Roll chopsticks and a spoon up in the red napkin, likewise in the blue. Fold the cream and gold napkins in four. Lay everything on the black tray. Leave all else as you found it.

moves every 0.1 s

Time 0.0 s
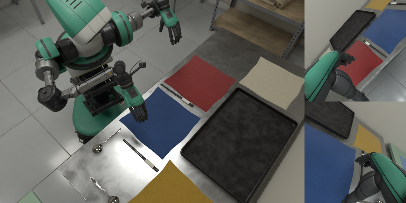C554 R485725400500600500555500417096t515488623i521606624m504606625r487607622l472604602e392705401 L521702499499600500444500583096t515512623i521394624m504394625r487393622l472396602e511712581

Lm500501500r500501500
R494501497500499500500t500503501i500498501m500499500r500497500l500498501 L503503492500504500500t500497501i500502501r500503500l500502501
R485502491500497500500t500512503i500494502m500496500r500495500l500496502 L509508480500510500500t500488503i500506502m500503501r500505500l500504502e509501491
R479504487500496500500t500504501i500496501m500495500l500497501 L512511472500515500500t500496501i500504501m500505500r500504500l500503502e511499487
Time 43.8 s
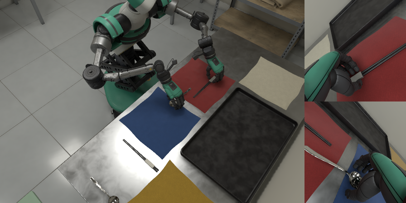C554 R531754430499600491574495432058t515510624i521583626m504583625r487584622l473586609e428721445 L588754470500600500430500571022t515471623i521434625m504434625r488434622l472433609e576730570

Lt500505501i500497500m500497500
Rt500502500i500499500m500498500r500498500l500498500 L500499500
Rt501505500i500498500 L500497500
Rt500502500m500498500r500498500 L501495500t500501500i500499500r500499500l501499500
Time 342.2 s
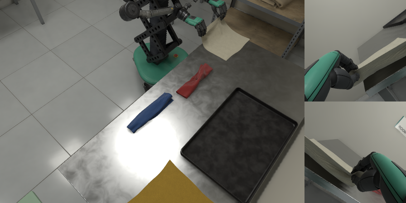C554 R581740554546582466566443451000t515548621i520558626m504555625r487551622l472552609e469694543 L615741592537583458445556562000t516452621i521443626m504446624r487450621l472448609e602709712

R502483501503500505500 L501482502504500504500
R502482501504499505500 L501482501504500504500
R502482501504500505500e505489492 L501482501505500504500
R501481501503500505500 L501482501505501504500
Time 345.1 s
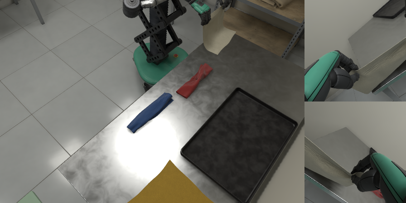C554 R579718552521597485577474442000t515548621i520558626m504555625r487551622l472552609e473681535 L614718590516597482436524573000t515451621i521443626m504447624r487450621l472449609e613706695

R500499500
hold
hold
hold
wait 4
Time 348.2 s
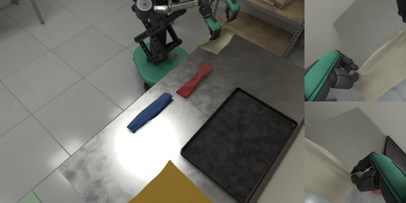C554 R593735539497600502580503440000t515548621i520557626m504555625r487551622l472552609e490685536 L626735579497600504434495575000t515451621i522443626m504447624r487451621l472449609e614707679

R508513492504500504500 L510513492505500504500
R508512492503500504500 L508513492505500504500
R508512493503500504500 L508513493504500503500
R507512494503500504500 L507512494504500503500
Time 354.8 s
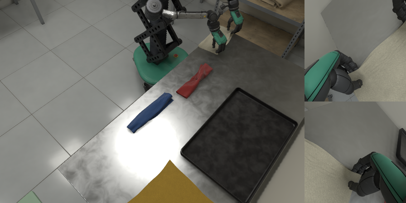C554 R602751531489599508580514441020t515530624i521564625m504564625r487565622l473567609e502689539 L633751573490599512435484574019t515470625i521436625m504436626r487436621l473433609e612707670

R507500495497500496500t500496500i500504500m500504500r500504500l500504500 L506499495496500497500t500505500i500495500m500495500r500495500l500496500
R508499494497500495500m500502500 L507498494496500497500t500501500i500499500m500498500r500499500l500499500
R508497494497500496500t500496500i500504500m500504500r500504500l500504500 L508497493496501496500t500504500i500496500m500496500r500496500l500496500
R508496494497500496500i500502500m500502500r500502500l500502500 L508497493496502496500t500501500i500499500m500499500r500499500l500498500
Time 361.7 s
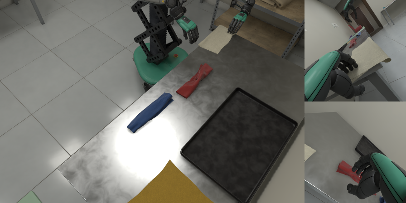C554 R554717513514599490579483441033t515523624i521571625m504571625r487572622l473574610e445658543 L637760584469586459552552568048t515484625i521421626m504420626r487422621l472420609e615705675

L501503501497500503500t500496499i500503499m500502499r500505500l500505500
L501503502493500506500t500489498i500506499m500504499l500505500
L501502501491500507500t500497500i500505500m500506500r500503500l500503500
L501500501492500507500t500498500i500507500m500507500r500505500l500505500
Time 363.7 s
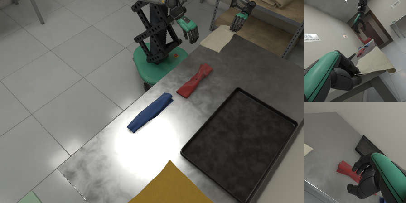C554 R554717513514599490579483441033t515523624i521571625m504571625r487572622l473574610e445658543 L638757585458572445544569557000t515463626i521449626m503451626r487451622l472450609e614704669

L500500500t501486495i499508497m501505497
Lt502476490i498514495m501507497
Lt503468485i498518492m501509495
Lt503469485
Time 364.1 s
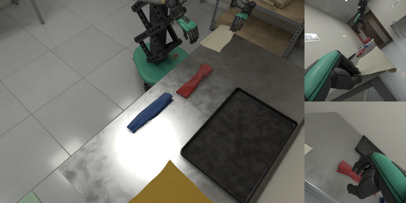C554 R554717513514599490579483441033t515523624i521571625m504571625r487572622l473574610e445658543 L638757585458572445544569557000t515462625i521450626m503453625r488453622l472451609e614704669

hold
Li500518492
hold
L500499500
L500495500501500499500
L500491500502500499500
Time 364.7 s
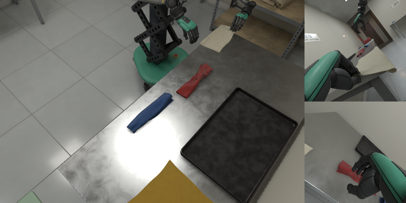C554 R554717512514599490579483441033t515523624i521571625m504571625r487572622l473574610e445658543 L638756585458573446544569558000t514461625i520449626m502454625r488453622l472451609e614705670

L500488499502500498500
L498485498503500497500
L497482497505500496500
L495478495507501495500
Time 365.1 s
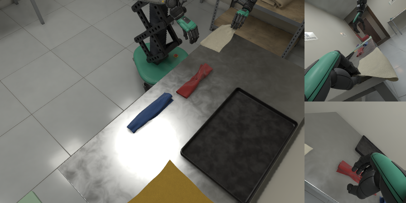C554 R554717513514599490579483441033t515523624i521571625m504571625r487572622l473574610e445658543 L638750584461577450547564561000t514461625i520449626m502454625r488453622l472451609e615705676

L493476493508502494500e509491513
L492476491508501493500
L491478490508501493500
L490479489508501494500
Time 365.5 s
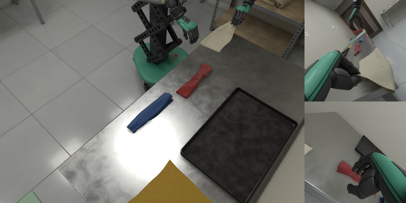C554 R554717513514599490579483441033t515523624i521571625m504571625r487572622l473574610e445658543 L635741581469586460554551567000t514461625i520449626m502454625r488453622l472451609e619701681

L489480488508501494500
L489481487508501494500
L488484486507501494500
L486486486507501494500
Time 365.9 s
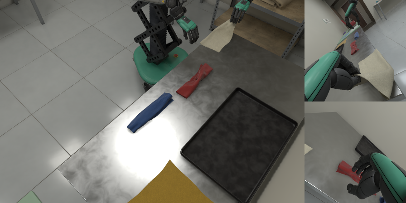C554 R554717513514599490579483441033t515523624i521571625m504571625r487572622l473574610e445658543 L631733575476593471559537572000t514461625i520449626m502454625r488453622l472451609e622697678

L486489485507501493500
L486491484507500493500
L485492484507500494500
L484493484507501494500
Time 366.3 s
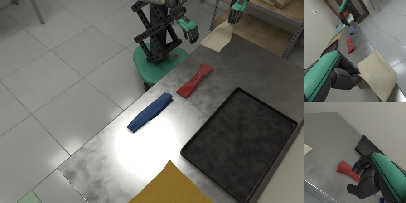C554 R554717513514599490579483441033t515523624i521571625m504571625r487572622l473574610e445658543 L625730569485597482562523575000t514461625i520449626m502453625r488453622l472451609e623693672

L484495483507501494500
L485497483507501494500e501489479
L485499484506500494500
L486501485506500495500t504470486
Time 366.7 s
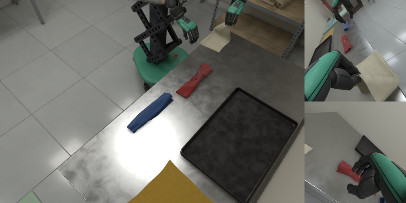C554 R554717513514599490579483441033t515523624i521571625m504571625r487572622l473574610e445659543 L619728562494600492565510576000t514461625i520449626m502453625r488453622l472451609e623689663

L486505485507500495500
L486508485507500494500
L486510485506500494500
L487511486505500495500
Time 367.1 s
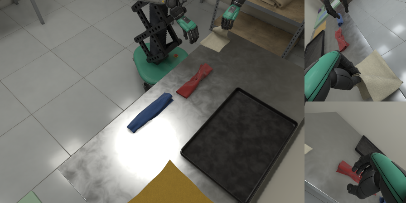C554 R554717512514599490579483441033t515523624i521571625m504571625r487572622l473574610e445659543 L613732556502600503565497576000t514460625i520449626m502453625r488453622l472451609e620687653

L492507492503500497500
L497502498
hold
hold
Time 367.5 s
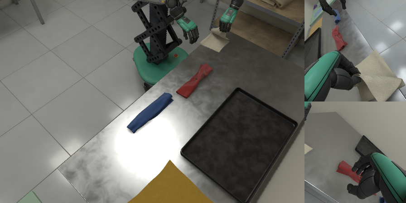C554 R554717513514599490579483441033t515523624i521571625m504571625r487572622l473574610e445659543 L611733554505600505565493576000t514460625i520449626m502453625r488453622l472451609e619686650

hold
hold
hold
hold
hold
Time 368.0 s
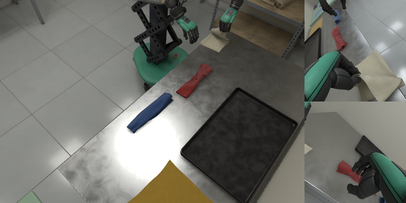C554 R554717513514599490579483441033t515523624i521571625m504571625r487572622l473574610e445659543 L611733554505600505565493576000t514460625i520449626m502453625r488453622l472451609e619687650

L493507492503500497500
L486514484507500494500
L484516482508500493500
L487516485506500494500
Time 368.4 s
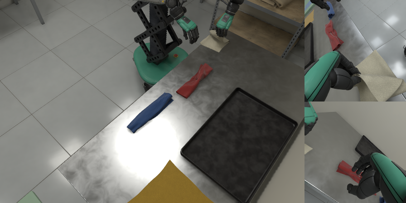C554 R554717513514599490579483441033t515523624i521571625m504571625r487572622l473574610e445659543 L607738549511598513564483575000t514460625i520449626m502453625r488453622l472451609e614685641

L490515489505500495500
L491514491505500496500
L492514492504500496500
L493513493504500496500e486492484
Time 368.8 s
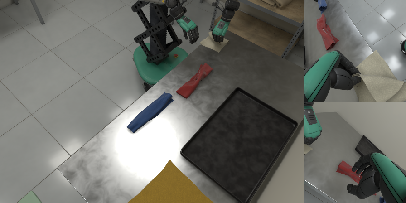C554 R554717513514599490579483441033t515523624i521571625m504571625r487572622l473574610e445659543 L604746545518596522562472573000t514460625i520449626m502453625r488453622l472451609e607684633

L495513494504500496500e487491486
L497511495503500497500e488493488
L498507498
hold
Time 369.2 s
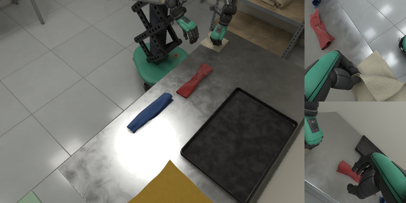C554 R554717512514599490579483441033t515523624i521571625m504571625r487572622l473574610e445659543 L603749543521594525561467572000t514460625i520449626m502453625r488453622l472451609e602681628

hold
hold
hold
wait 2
L500501499498500501500t504473488i499517493m502506497r499499500l500499500
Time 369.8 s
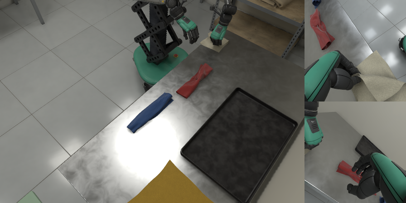C554 R554717512514599490579483441033t515523624i521571625m504571625r487572622l473574610e445659543 L603749543521594525561467572000t514460625i520449626m502453625r488453622l472451609e602681628

L499501498497500503500t502482493i500510496m502502498r499497500l500497500
L498501498496500504500t500499498i500495500m501493500r500492500l500491500e505500504
L499501497495500504500t500498500i499498500m501495500r500495500l500495500
L498501497494500504500t500503499i499492499m501490500r500492500l500494500
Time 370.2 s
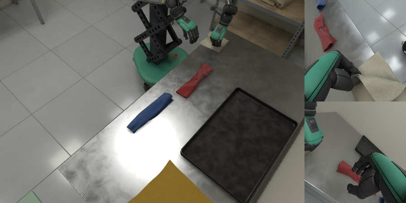C554 R554717512514599490579483441033t515523624i521571625m504571625r487572622l473574610e445658543 L602750542517597519563474574000t514462624i521449626m504448625r487447621l472445609e604681630

L496501497494500505500t501500500i500493499m501494500r500497500
L497501496493500506500t501507500i500488497m500491500r500493500l500493500
L497501496493500506500t500503500i500496500m500498500r500497500l500496500
L496501496493500506500t500507500i500494501m500495500r500493500l500493500
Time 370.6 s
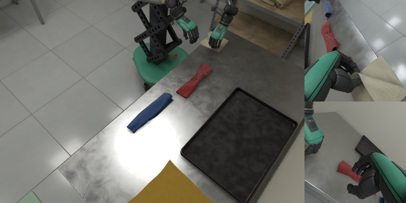C554 R554717513514599490579483441033t515523624i521571625m504571625r487572622l473574610e445658543 L600751540510599511564485575010t515465624i521439624m504440625r487441621l472440609e605685633

L496501497494500506500t500504500i500498501
L496500499495500505500t500509500i500493500m500492500r500491500l500491500
L495499502495501504500t500502500i500499500m500498500r500498500l500498500
L493499506496501504500t500506500i500494500m500494500r500494500l500494500
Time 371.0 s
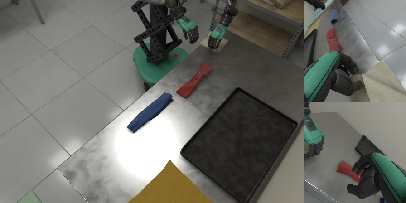C554 R554717512514599490579483441033t515523624i521571625m504571625r487572622l473574610e445658543 L598751539502600501566498575024t515473624i521434625m504434625r487433621l472431609e607688636

L492499508496501503500t500502500i500498500m500498500r500498500l500498500
L491499509497502503500t500508500i500493500m500493500r500493500l500492500
L490499509498502502500e508504511
L490499509499502502500i500496500r500496500e507502510
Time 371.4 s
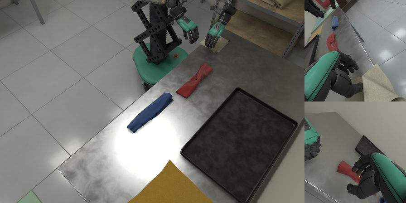C554 R554717513514599490579483441033t515523624i521571625m504571625r487572622l473574610e445659543 L594751542497600497567504574036t515479624i521428625m504428625r487427622l472424610e610691642

L490499508499502501500
L489500508499501501500m500499500
L489500508499501501500
L489499508500502501500
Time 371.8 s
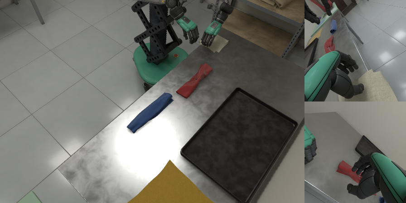C554 R554717513514599490579483441033t515523624i521571625m504571625r487572622l473574610e445658543 L589751546496600495569506572040t515481624i521426625m504426625r487426622l472423609e612693646

L490500508
L493500505500501500500
hold
hold
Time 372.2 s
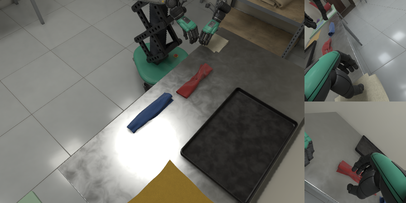C554 R554717513514599490579483441033t515523624i521571625m504571625r487572622l473574610e445658543 L586751548496600495570507571040t515481624i521426625m504426625r487426622l472423609e612694647

hold
L494497508499500501500
L488496515497500503500
L487497517497500503500
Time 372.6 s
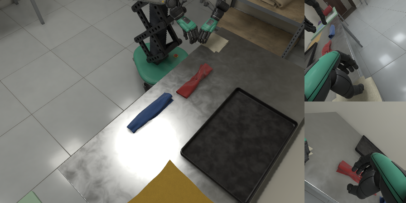C554 R554717512514599490579483441033t515523624i521571625m504571625r487572622l473574610e445658543 L583750551493599493570510571040t515481624i521426625m504426625r487426622l472423609e614695651

L488498516497500504500
L489500515496500504500
L490501514496500505500
L492502512496500504500
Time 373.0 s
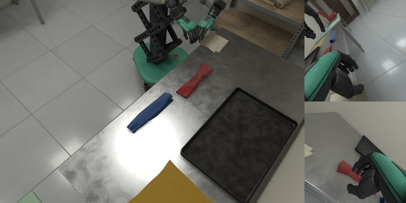C554 R554717513514599490579483441033t515523624i521571625m504571625r487572622l473574610e445658543 L578750557488599488569517570040t515481624i521426625m504426625r487426622l472423609e616699659

L494504510496500504500
L497507506
L499509502499500502500
L501509500499500501500e499501501
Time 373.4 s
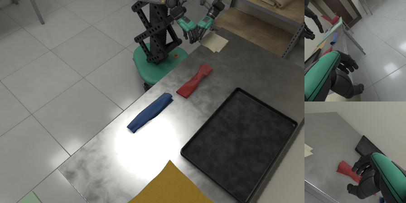C554 R554717513514599490579483441033t515523624i521571625m504571625r487572622l473574610e445658543 L576753559484597484568523569040t515481624i521426625m504426625r487426622l472423609e615701664

L501508500
L501504500
L501502500
L503500498
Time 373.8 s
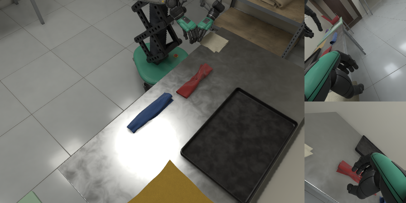C554 R554717513514599490579483441033t515523624i521571625m504571625r487572622l473574610e445658543 L577755559484597483568523569040t515481624i521426625m504426625r487426622l472423609e615701663

L504500497
L504499496
L505499495
L506500494
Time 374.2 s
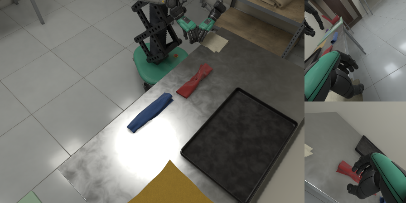C554 R554717513514599490579483441033t515523624i521571625m504571625r487572622l473574610e445658543 L579755557484597483568523569040t515481624i521426625m504426625r487426622l472423609e614701662

L507500493
L508499493
L507499493
L504500495
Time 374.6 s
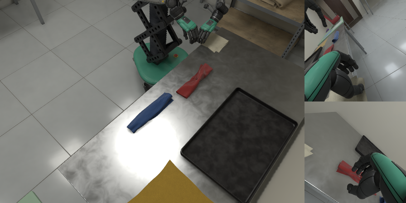C554 R554717513514599490579483441033t515523624i521571625m504571625r487572622l473574610e445658543 L582755554484597483568523569040t515481624i521426625m504426625r487426622l472423609e613701659

hold
L500499500
hold
hold
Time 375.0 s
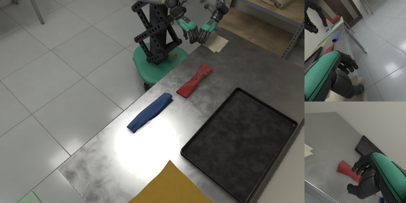C554 R554717513514599490579483441033t515523624i521571625m504571625r487572622l473574610e445658543 L582755554484597483568523569040t515481624i521426625m504426625r487426622l472423609e613701659

Rt500498500i500501500m500501500r500501500l500501500 L497494504500499500500t500501500i500499500m500499500r500499500
Rt500497500i500503500m500503500r500503500l500502500 L494488507500497500500t500502500i500498500m500498500r500498500l501498500
R501500500 L494485507501495500500
R502500501t500498500i500502500m500502500r500502500l500502500 L496484505501494499500t500502500i500497500m500498500r500497500l500497500
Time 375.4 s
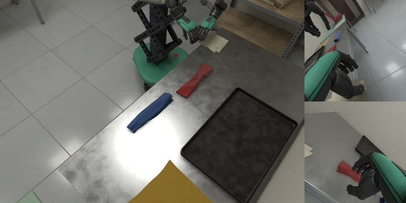C554 R555717513514599490579483441038t515520624i521574625m504574625r487574622l472576610e445659542 L580750556485597483564523573043t515482624i521424625m504424625r487424622l473421609e616700662

R503501500t500498500i500502500m500502500r500502500l500502500 L502481503501492499500
R504501500500501500500t500497500i500502500m500502500r500502500l500503500 L507479503502489499500t500502500i500498500m500498500r500497500l500498500
R504501500i500502500m500502500r500502500 L514478505502486499500t500502500i500498500m500498500
R504501501t500498500i500502500m500502500r500502500l500502500 L519478507502484499500t501503500i500498500m500498500r500498500l500498500
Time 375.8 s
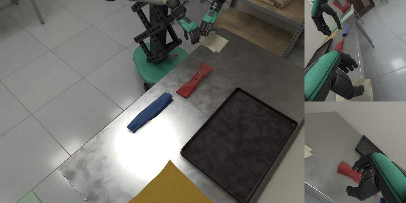C554 R556718513514599490578483440043t515518624i521576625m504576625r487576622l472578610e446660542 L585741558490598483551520584048t514484624i521421625m504421625r487421622l473419609e620696666

R505501501t500498500i500502500m500502500r500502500l500502500 L521480507503483499500i500498500m500498500r500498500e512488513
R505501500500501500500t500498500i500502500m500502500r500502500l500502500 L522485506503483499500t500502500i500498500m500498500l500498500
R506502500t501498500i500502500m500502500r500502500l500502500 L522492505502484499500t500502500i500498500m500498500r500498500l500498500
R508502501t501498500i500502500m500502500r500502500l500502500 L521496504502484500500t500502500i500498500m500498500r500498500l500498500
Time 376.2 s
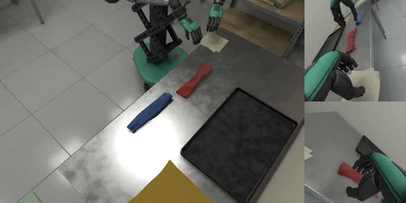C554 R559719513513599490578483440048t515516624i521578625m504579625r487579622l472581610e448662541 L594735561496599484528516594053t515487624i521419625m504419625r487419622l472416610e624693672

R510503502500501500500t500497500i500502500m500502500r500502500l500502500 L521498504503484500500t500502500m500498500
R512503502i500502500m500502500r500502500l500502500 L521498504503485500500t500502500i500498500m500498500r500498500l500498500
R514503502501501501500t500497500i500502500m500502500r500502500l500502500e515508493 L523498503503485500500t500502500
R516504503501501502500i500502500m500502500r500502500l500502500 L523499503503484500500t500502500i500498500m500498500r500498500l500498500
